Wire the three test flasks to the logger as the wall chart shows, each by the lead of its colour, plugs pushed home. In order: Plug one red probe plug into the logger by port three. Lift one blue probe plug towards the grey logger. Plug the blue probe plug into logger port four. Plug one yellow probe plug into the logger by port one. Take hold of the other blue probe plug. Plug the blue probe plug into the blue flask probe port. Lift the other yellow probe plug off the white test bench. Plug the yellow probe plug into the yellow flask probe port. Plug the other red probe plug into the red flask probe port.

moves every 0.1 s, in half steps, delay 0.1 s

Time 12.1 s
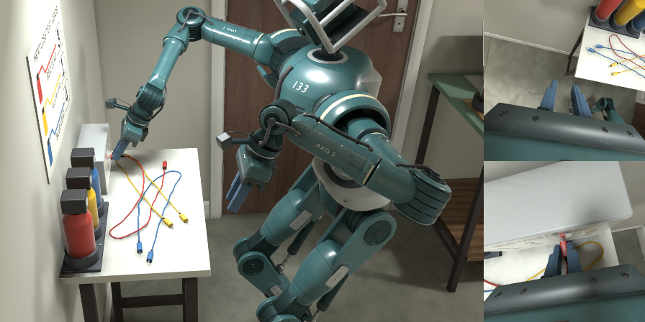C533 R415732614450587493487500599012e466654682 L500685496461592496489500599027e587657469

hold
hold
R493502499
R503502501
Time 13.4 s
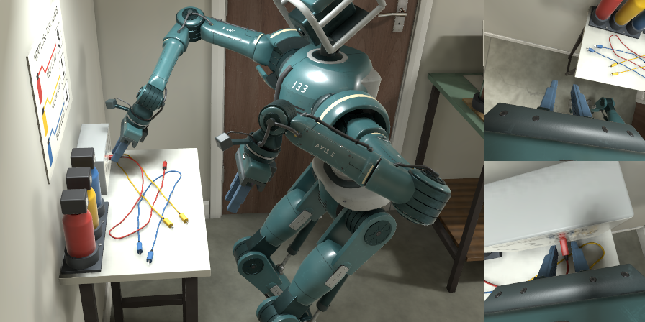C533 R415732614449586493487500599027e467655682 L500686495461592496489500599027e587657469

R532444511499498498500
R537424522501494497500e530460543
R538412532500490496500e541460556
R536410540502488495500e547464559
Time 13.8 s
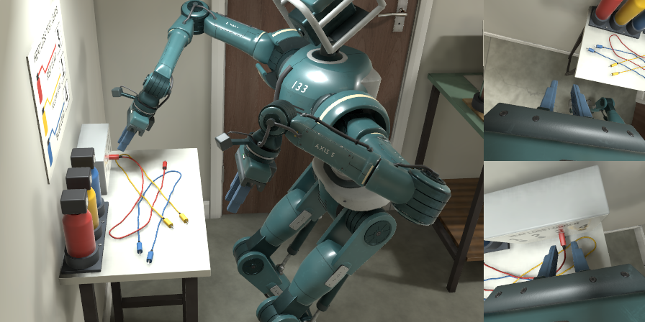C533 R421721617450586492485500599027e470649688 L500686495461592496489500599027e587657469

R529408546502488495500
R524410548502488495500
R520412550501486493500
R519410553501486493500
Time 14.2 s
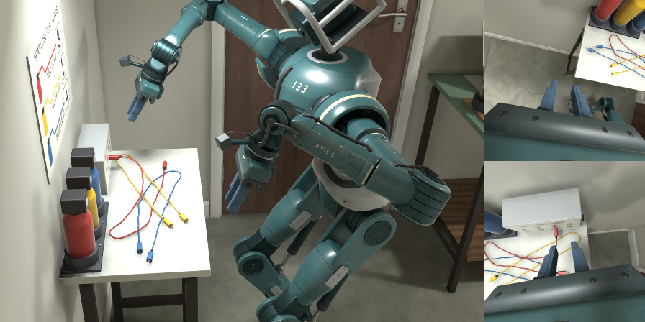C533 R427702626454588488476500597027e481644701 L500686495461592496489500599027e587657469

R520410555504488494500
R520408555504488494500
R519410553502488495500e536494527
R518410554502488495500e533492522
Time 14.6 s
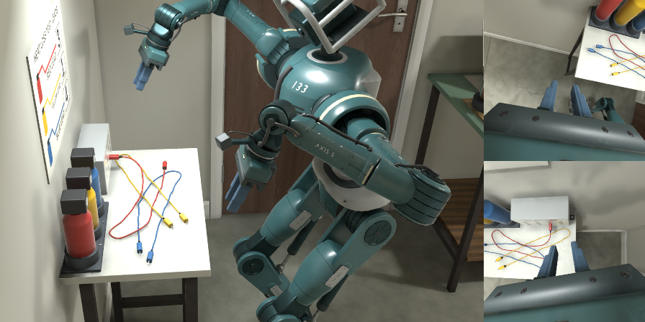C533 R432683637459590485466500594027e490644711 L500686495461592496489500599027e587657469

R518412554504488494500e526492516
R518414551504488494500e518492509
R516424546502490495500e514490506
R511444535e511492504
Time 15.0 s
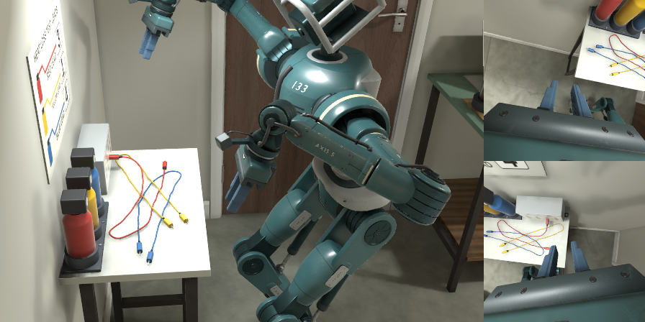C533 R436664649464592483458500591027e496642715 L500685495461592496489500599027e587657469

R506466522e507492501
R502486508
hold
hold
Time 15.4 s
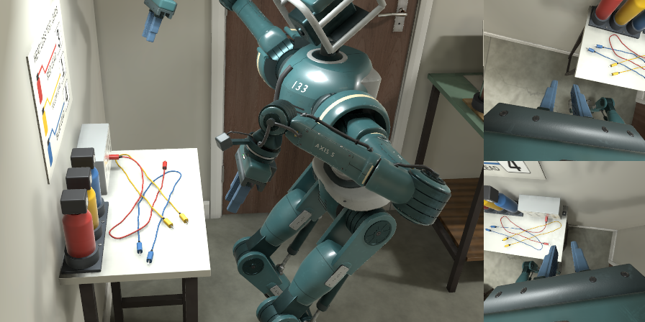C533 R438656654465592482456500590027e498641715 L500686495461592496489500599027e587657469

hold
hold
L495498498499500503500
L486498494499500507500
L477496489500500513500
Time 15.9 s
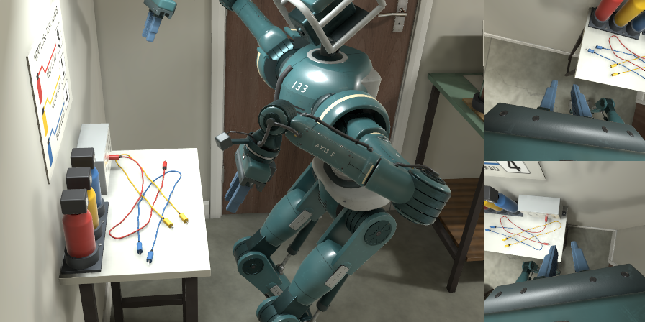C533 R438656654465592482456500590027e498641715 L499685495460591495489500599027e587657469

L467494483498502519500
L456492479495504522500
L448488476494504528500
L442482473492504533500
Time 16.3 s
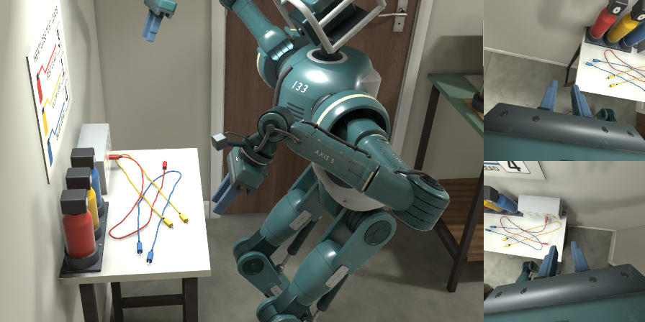C533 R438656654465592482456500590027e498641715 L491684491447585494491501600027e587660469

L436476469488506539500
L431470469485508543500
Re500500500 L430464470482510545500e495538498
L429458473476512547500e489544496
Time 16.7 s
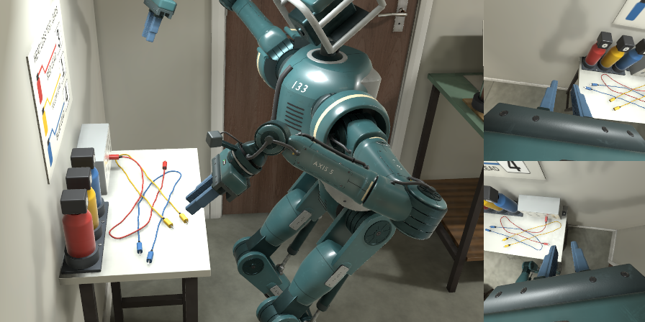C533 R438656654465592482456500590027e498641715 L478679485425566491495508600027e587665468

L418444478469518555500e480552496
L422444487465520555500e477548498
L428442500462520554500e475544499
L434440515458522554500e462544501
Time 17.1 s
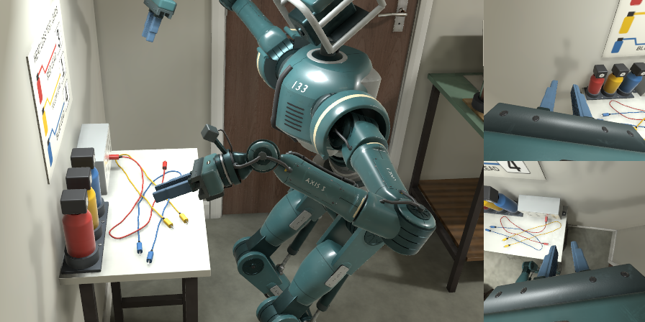C533 R438656654465592482456500590027e498641715 L462668482405531491501529596027e583674468

L435438530451524555500e458546501
L438444551445528556500e448546503
L441452574438530555500e440542505
L447466600433532553500e428534509
